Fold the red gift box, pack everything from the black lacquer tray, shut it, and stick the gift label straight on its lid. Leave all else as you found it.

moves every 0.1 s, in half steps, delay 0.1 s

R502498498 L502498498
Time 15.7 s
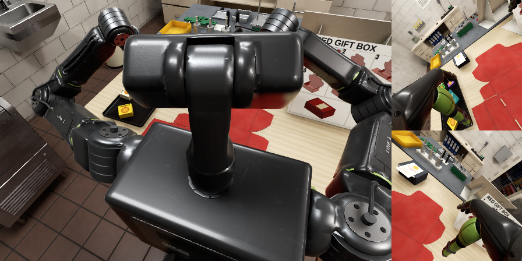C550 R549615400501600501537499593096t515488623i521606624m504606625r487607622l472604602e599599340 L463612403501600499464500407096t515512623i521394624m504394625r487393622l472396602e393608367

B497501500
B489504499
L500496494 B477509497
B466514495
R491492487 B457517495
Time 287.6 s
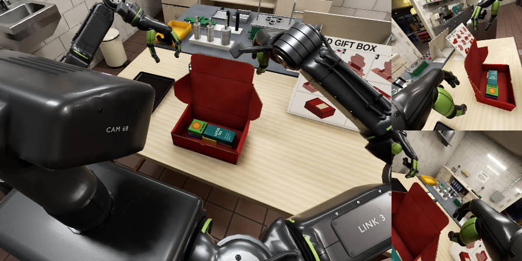C550 R537595385500594535503465594034t515522625i523571626m506571626r490540566l478539559e584586289 L469609421515594471404508474051t515487624i523420625m506420625r490460566l478461559e396605382

R433494553497526499500e443464590 L497498499500500500500
R426498560500526500500e431466593
R437500551500520500500
R465500526500510500500
hold
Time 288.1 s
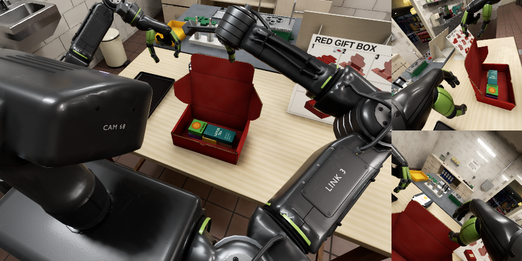C550 R521594399508594532523467591034t515522625i523571626m506571626r490540566l478539559e569577311 L469609421515594470404508474051t515487624i523420625m506420625r490460566l478461559e396605382

R504496494
R504496494502500499500
hold
R499500498
R499508498t500506500i500494500m500494500
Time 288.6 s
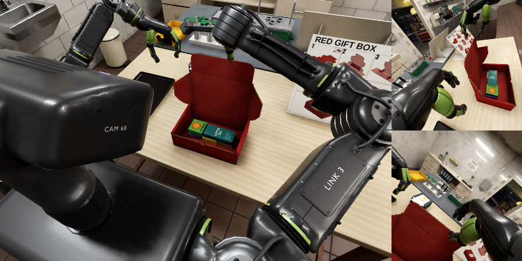C550 R521593399509594533524466591034t515522625i523571626m506571626r490540566l478539559e568577312 L469609421515594471404508474051t515487624i523420625m506420625r490460566l478461559e396605382

R506528498
R510544498500502500500t500506500i500494500m500494500
R511550500t500505499i500497499m500497499r500500499
R508542499t500502500i500499500
R503522497
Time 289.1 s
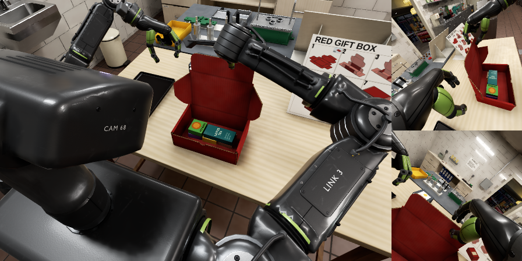C550 R523603399509594532525466591020t515529624i523564625m506565625r490540566l478539559e569582312 L469609421515594471404508474051t515487624i523420625m506420625r490460566l478461559e396605382

R501504497500502500500
Rr500500501
hold
Rt500506500i500494500m500496501
hold
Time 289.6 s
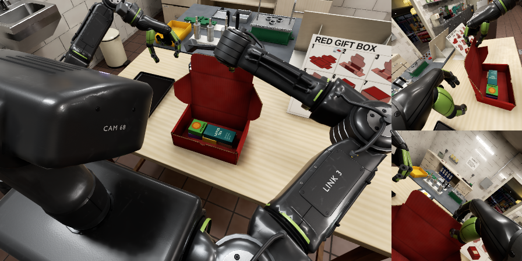C550 R523605399510594532525466591020t515529625i523564626m506564625r490540566l478539559e570583312 L469609421516594471404508474051t515487624i523420625m506420625r490460566l478461559e396605382

Rt500506499i500494499m500495500
Rt500506500i500494500m500494500
Rt500505500i500495500m500494500
Rt500504500i500495500m500495500
Rt500500499m500494499
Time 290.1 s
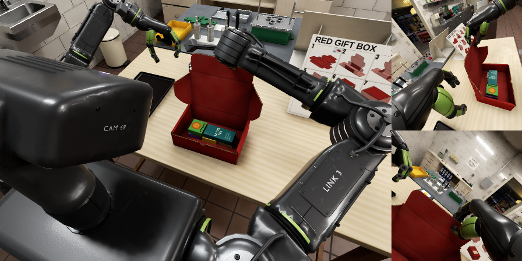C550 R523605399510594532525466591003t515538625i524556626m506556626r490540566l478539559e570583312 L469609421516594471404508474051t515487624i523420625m506420625r490460566l478461559e396605382

Rt501510496i499494497m500496497r500500499
Rt502523491i497489495m499492495r500500497l501500497
Rt504534484i496485493m499488492
Rr500500497
Rt504530485i497484493r500500497l501500498
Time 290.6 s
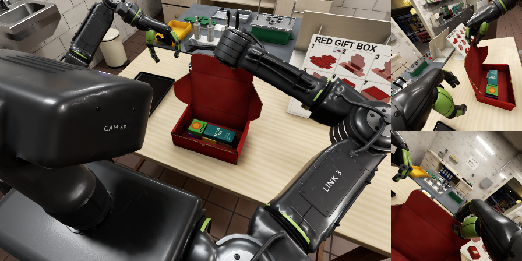C550 R523605399510594532525467591000t515541624i522555625m507553624r490540564l479539557e570584312 L469609421515594471404508474051t515487624i523420625m506420625r490460566l478461559e396605382

Ri498483493l500500498
Rm496487493r500500497l500500498
Ri497484493r500500497l500500498
hold
R500496496t502529485r500501497l500501498
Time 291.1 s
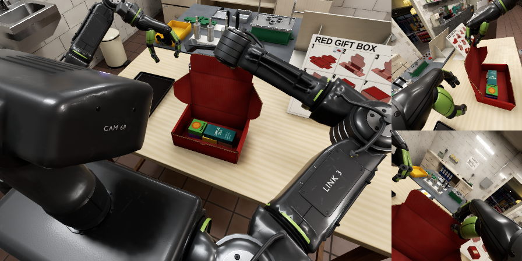C550 R523605399509594532526467591000t517541624i526554626m506552624r491540560l479539554e570583312 L469609421515594471404508474051t515487624i523420625m506420625r490460566l478461559e396605382

R497498488514498496500
R492500475527498493500e516510482
R488504468535500491500t502529485r499501499l500501499e518516481
R488508466537500490500
R487512469535500491500
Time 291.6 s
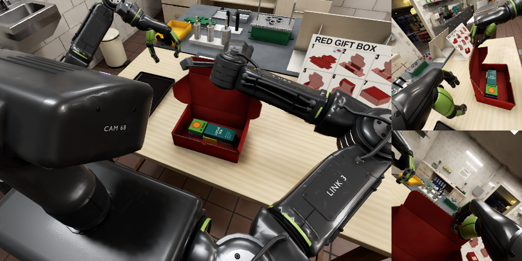C550 R521606395514585550523448582000t516541624i526554626m505552624r490541557l478541552e573585309 L469609421516594471404508474051t515487624i523420625m506420625r490460566l478461559e396605382

R487518469535500489500i494483492r500501499l500501499
R487526471535500489500
R490534472535500489500
R493542473535500489500t504526487i500481491r500501499e502550499 Le503498501
R493546475533500490500t504525488i501480491m500484491
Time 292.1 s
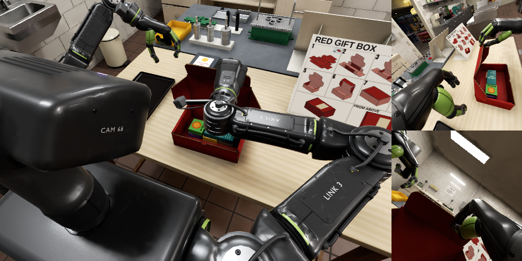C550 R518608388521562576516421560000t514544622i518556626m505555625r490542556l478542551e575595307 L469609421516594471404508474051t515487624i523420625m506420625r490460566l478461559e396605382

R496552480529500492500t505526487i501482492m500485492
R494556485527500493500
R492554492523500492500
R497552497515500495500e492534506
R500538500506500498500t505528485i499484493m500486492e496522502
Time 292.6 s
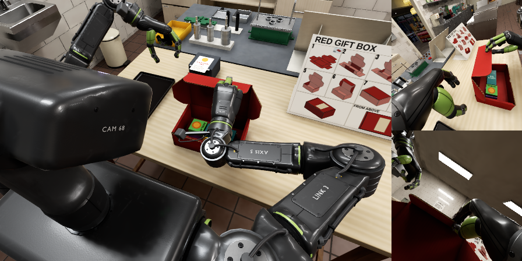C550 R516618384524537590510407536000t515542623i521555625m505555625r490543556l478542551e574609308 L469609421515594471404508474051t515487624i523420625m506420625r490460566l478461559e396605382

Re498510501
hold
hold
R502520506496500500500t504526487i498487495m500487494
R501530508497498499500t502511496i499494498m500495498
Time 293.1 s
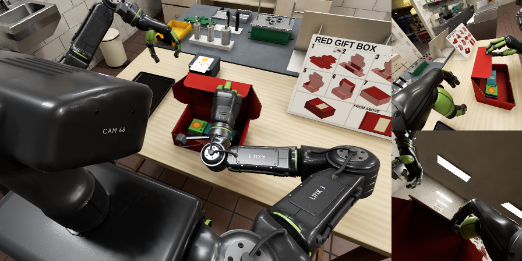C550 R517620384524534591509406533000t515541624i522554625m505555625r490543556l478542551e573611308 L469609421516594471404508474051t515487624i523420625m506420625r490460566l478461559e396605383

R501536508t500499500i500501500m500501500
R501538506t500497500i500502500m500501500
R500536504t500496499i500503499m500502499
R500530504t500486500i500509499m500510499r500499504l501498502
R500528504t501483499i500512498m501512498r500499503l500499502
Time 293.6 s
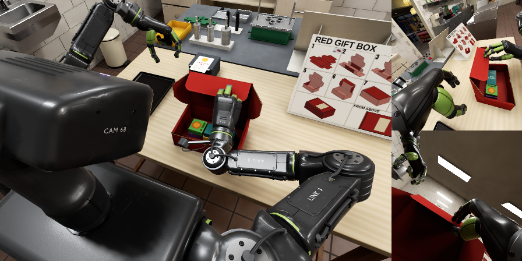C550 R517626385524534591508406533012t514535624i522561626m505564626r490543556l478542551e573614308 L469609421515594471404508474051t515487624i523420625m506420625r490460566l478461559e396605383

R502526506i501514498m502511498r500498507l501498506e495504504
R502524506t500494500i501510499m502507499r500499504
R503522507t500500501i502505500l500499503
R504522509t500502501m501498500r500500502l500500502
R505520511i501498500m501494500r500500502l500500502
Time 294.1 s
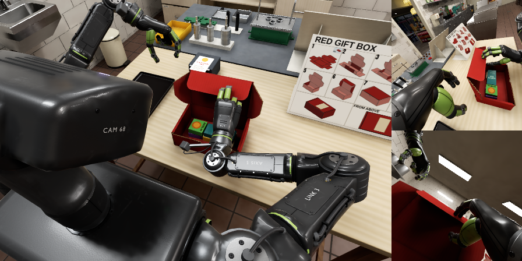C550 R518632387524534591509406533044t515521624i524579625m506582625r490541562l478539557e572617308 L469609421515594471404508474051t515487624i523420625m506420625r490460566l478461559e396605383

R509522520i501496500m501492500
R512524528498500501500i500495500m500490500r500500502
R509518520i499495501m500489500l500500501
Ri499496501m499489499
R503504501m499490499r500500501
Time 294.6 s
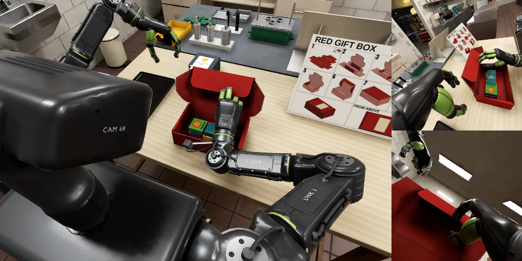C550 R519636392523534591509406533038t515522625i524573625m508576626r490541565l478539559e571619308 L469609421515594471404508474051t515487624i523420625m506420625r490460566l478461559e396605382

hold
Rm499494499
hold
Rm499497499
R501496493494502501500t500492500i500508500m499506500
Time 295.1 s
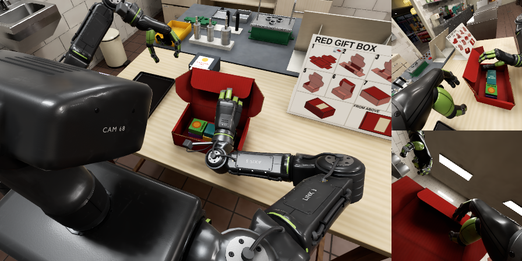C550 R519636392523534591509406533034t515522625i524571626m506570625r490541566l478539559e571619308 L469609421516594471404508474051t515487624i523420625m506420625r490460566l478461559e396605382

R490476467480502504500t500487500i500513500m499515500e511476495
R483454444468500507500m500517500e520454491
R481438436463494510500m500515500e525442483
R485432445462490508500m500509500e529434477
R487426471464486507500m501500500e522418480
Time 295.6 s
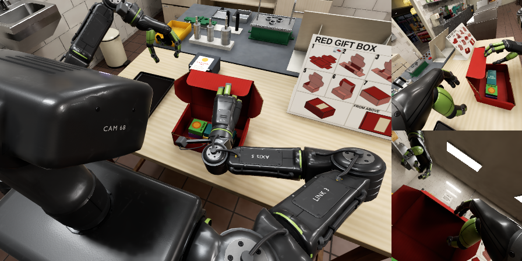C550 R515627380519556581513417554061t515510625i524584626m506588625r490541566l478539559e575611306 L469609421516594471404508474051t515487624i523420625m506420625r490460566l478461559e396605382

R493426488465484504500m500496500e519416474 Le503498501
R512432488467482504500m500495501e527424447
R532442473468478501500
R550452454471474499500m500498500
R559460446473470499500
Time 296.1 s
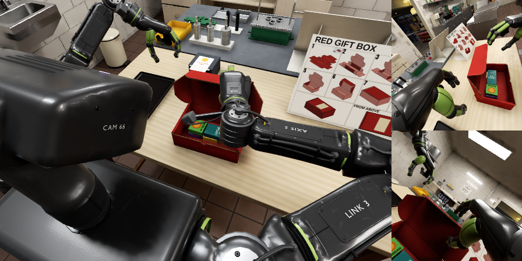C550 R518611374505579562503438579061t515509625i524584626m506585626r490541566l478539559e583590294 L469609421516594471404508474051t515487624i523420625m506420625r490460566l478461559e396605382

R562464451475470498500
R562464467476470500500
R559464481476470500500
R558470497474472500500
R546488521472476506500
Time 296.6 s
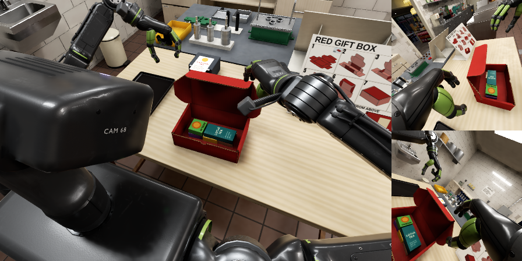C550 R534601364492590542479457588060t515509625i524584626m506584625r490541566l478539559e589585264 L469609421515594471404508474051t515487624i523420625m506420625r490460566l478461559e396605382

R534508544470480511500
R524524561467484514500
R520530572466488517500e484496590
R519534575467490519500e477498597
R521534574469490518500e468504603
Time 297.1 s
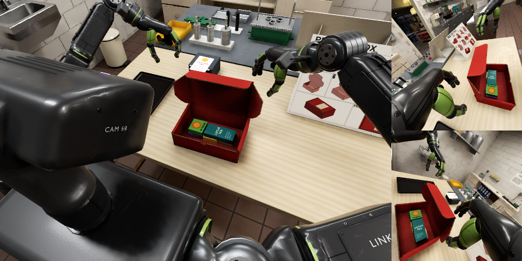C550 R542605378475596511469481593060t515509625i524584626m506584625r490541566l478539559e586583278 L469609421515594471404507474051t515487624i523420625m506420625r490460566l478461559e396605382

R520532572470490517500
R517528565471492515500
R510516537484496509500
hold
R502498495
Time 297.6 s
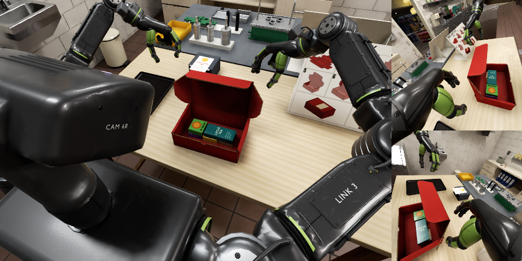C550 R545612392463592488463497593060t515509625i524584626m506584625r490541566l478539559e577585303 L469609421515594471404508474051t515487624i523420625m506420625r490460566l478461559e396605382

hold
R501498497499500498500
Lt500501500i500499500m500498500
R499506503501492497500 L521508498498498501500t500504500i500495500m500495500
R500520504506478493500 L551522493497496503500
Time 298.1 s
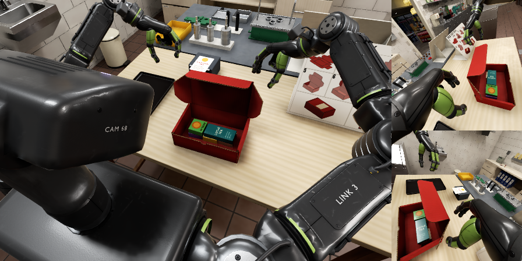C550 R546612392464593488462497593060t515509625i524584626m506584625r490541566l478539559e577585303 L470609421516594471404508473052t515487624i523420625m506419625r490460566l478461559e396605382

R498538505506478493500 L565534489498496505500m500497500
R492554501 L558540488497496503500
R487562499e504528498 L538546488498496501500
R485564496e505524496 L520552487
R485546496502500499500 L508554488
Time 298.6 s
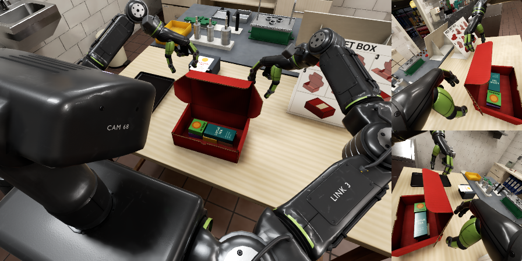C550 R544625393469594486452497588060t515509625i524584626m506584625r490541566l478539559e576591306 L483620419514594469405504470060t515490624i523416625m506416625r490460566l478461559e403609383

R492520497 L503556488
L505540491
L502518495
R499498498
hold
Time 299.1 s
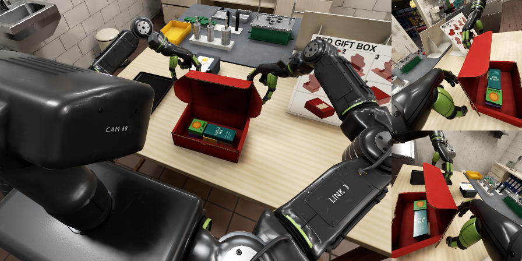C550 R543630393469594487452496588060t515509625i524584626m506584625r490541566l478539559e576593305 L485630417514594469405504470060t515490624i523416625m506416625r490460566l478461559e401617382

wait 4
L497496497
hold
hold
R498498496500502500500m500499500 L499498498500498500500t500498500i500502500m500501500
R496498495496516506500t500502500i500499500 L502498495495486498500t500496500
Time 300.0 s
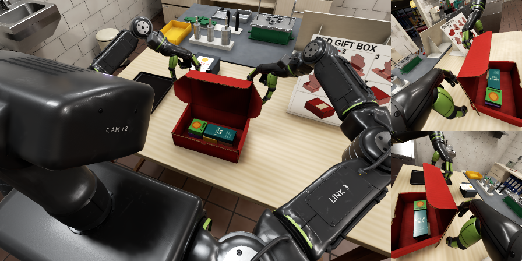C550 R543630393469594487452496588060t515509625i524584626m506584625r490541566l478539559e576593305 L484630417514594469405504469060t515490624i523416625m506416625r490460566l478461559e401617381

R491496495494530511500t500509500i500496500m500496500r500500498l501500499 L502498488488472497500t500489499i500505500m500505499r500500498l501500499
R488496492495534513500t500503500i500499500m500499500r500499500l501500500 L500498485487464495500t500497500i500502500m500502500r500499500l501500500
R486496488497536512500t500511499i500494499m500494499r500500498l500500499 L501498482488464492500t500490499i500506500m500506499r500500498l500500499
R486498487499538513500t502518497i499490499m500490498r500500497l500500497 L500498480491464489500t500504500i501500500m500501500r500500501l500500501e462514488
R485498485503538512500t502516497i499491499 L499498478493462488500
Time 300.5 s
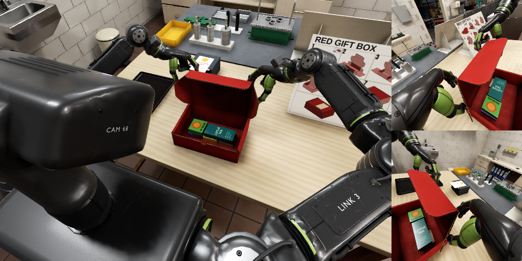C550 R540630392457590494479496598049t514516624i524580625m506579625r490540565l479539559e580593299 L486630414528590465417504444046t514482624i523421625m506421625r490460565l479461559e395620380

R484498483507536510500t501493500i500502500m500503501r500500502l500500501 L498498475497464488500t501507501m500498501
R483498481510536509500t501485502r500500502l500500502 L499500472501464487500
R482500477513534505500t502482502i501506501e512472458 L498502470504466485500t502503501
R480502474517530504500t503489501r500500502l500500501 L496502467508472483500t502500500
R479506466525518502500 L491506460518484481500t503499500
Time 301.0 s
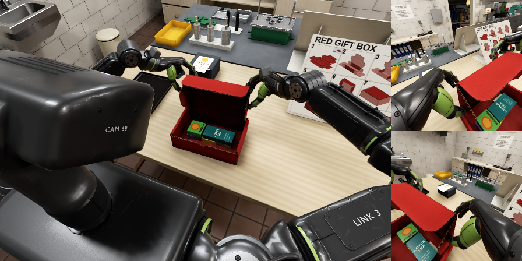C550 R536630388452586517512487598054t513511624i524580625m506580625r490540565l478540558e585588286 L486630408548585478441513420055t513489625i524419625m506419625r490460566l479461560e383625375

R481510460532504499500t504497500r500500501 L485510456526496480500
R487508471523498497500t504499500 L489506470519500488500t503499500
R494502487508500499500t504501500 L497502488t503499500
Rt503502500 Lt503499500
Rt503503500
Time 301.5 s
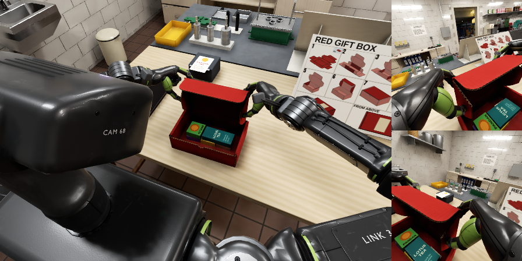C550 R533631382453581534516470594057t515508624i524580626m506580625r490540566l478539559e588591277 L484631403558581493448530420053t515488624i524419625m506419625r490460566l479461560e374630368

R498500501t502504500
Rt501504500 Lt502499501
Rt501504500
Rt501504500
Rt500504500 Lt501500500
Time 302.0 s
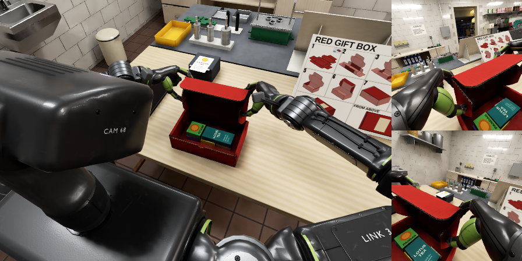C550 R533632383453582534516471594054t516511624i524580626m506580625r490540566l478539559e588591277 L484632403558581492447530420052t516486625i524419625m506419625r490460566l479461560e374630368

Rt500504500
hold
Rt500503500
Lt501501500
R498500494504500500500t500502500 L498500494503502497500t500502500
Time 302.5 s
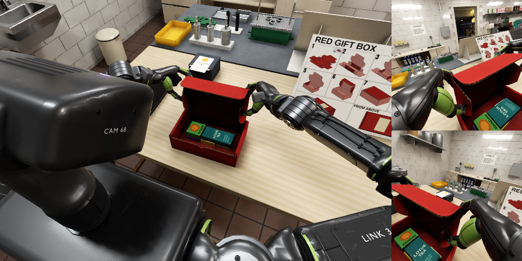C550 R533632383453582534516471594051t516514624i524580626m506580625r490540566l478539559e588591277 L484632403558581492447530420051t516485625i524419625m506419625r490460566l479461560e374630368

R493508479517498499500 L490508478515504489500
R487514464532498497500 L484514463524504481500t500502499
R484518459538496497500 L484518459527506477500
R489520464536494498500t500499501 L487518464526508475500
R491520474532494499500 L490520472524508479500i499502501
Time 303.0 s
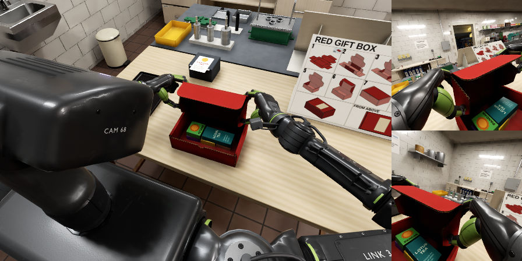C550 R531635377453573549513450586050t515516624i524580626m506580625r490540566l478539559e589603269 L481635397568573503450550429054t515487624i524418625m506419625r490460566l479461560e366634361

R493520479529494501500 L492520477520508481500
R494520481524492500500t501499500 L492520482518508481500i499504501
R495520483524490500500 L493522483517510484500t501499501i500504500
R495522485524490500500 L493522483517510484500t501498501i500501500m500501500
R497524484525490502500 L491524484518510481500t501493500i500502499m500503499r500500499l500500499
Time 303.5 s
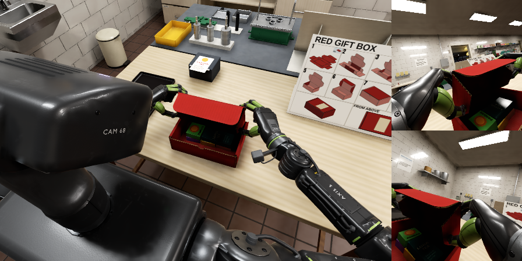C550 R529639372449560562506431572052t514514625i524581626m506580625r490540566l478539559e586624258 L480639392580559509455569443054t515488624i524418626m506419625r490460566l479461560e360640350

R497528482529488503500 L490526482521514478500t501489499i500504499m500505499r500500497l501500497
R499532483529488501500t502499499i499498499e428606470 L491528484519516479500
R500522489518492501500 L493518490512510486500t501493500m500503500r500500497
Lt501497500r500500497l500500498
Lt501500500l500500498
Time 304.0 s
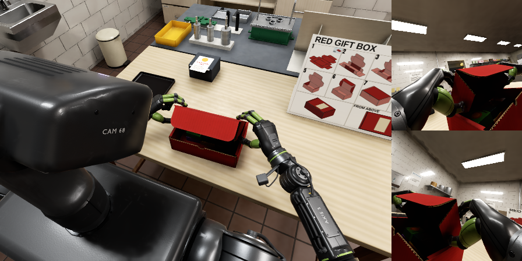C550 R528645369442546568501417556053t515513624i523581625m506580625r490540566l478539559e572647250 L478645389589545509462583459044t515479624i524418625m506423625r490460563l479461557e357642346

Ri500498500 Lt500501500m500501500r500499498l500499498
Lt500502500i500503500l500499500
R499498498t501499501i500499500m500501500 Lr500499501l500500501
R502492495500506489500t501492501i500508501m500508500 L499498498502500504500t501502500i500502500m500499500r500500502
R509482490497516473500t501490500i500509500 L498498496503500507500r500500503l500501502
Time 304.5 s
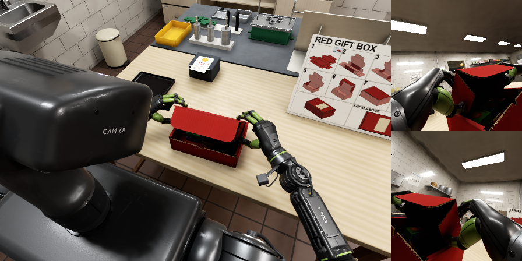C550 R528645369443546568501418557054t515512624i523580625m506581625r490540566l478539559e572648250 L478645389589545508462583458045t514481624i524418625m506424625r490459561l479460556e357642346

R512476488495524463500t501491500 L498498494503502512500
R512474488496524460500i500502500 L497498493504502514500t501501500l500500502
R510472489496524460500t500501500 L495500493504500514500r500500501
R512470488495524463500t499503500 L495502493503500512500
R508454488490524482500 L495502493501502513500
